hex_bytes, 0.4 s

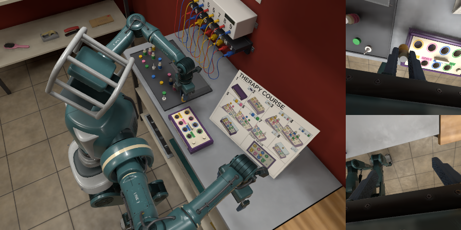R 193 889 286, 0 100 0, 45 0 -89, 110. L 53 1018 805, -1 100 0, 46 1 -89, 21. Base. Camera 1937, 0 83 56, 100 0 0

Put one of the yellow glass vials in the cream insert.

8008008008008008000007DB9CE8A5800800800DD9800800800
